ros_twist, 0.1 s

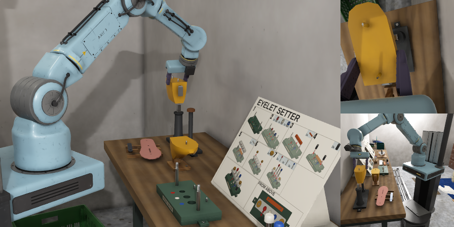R 728 95 1055, 25 44 -86, 88 -48 1, 56. Base. Camera -543 -1035 1341, 71 67 -24, 69 -73 1

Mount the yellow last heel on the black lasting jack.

twist: {linear: {x: 0.072, y: 0.009, z: -0.019}, angular: {x: 0.00, y: 0.00, z: 0.00}}
gripper: {position: 0.047}
cmd_vel: {linear: {x: 0.000, y: 0.000}, angular: {z: 0.00}}
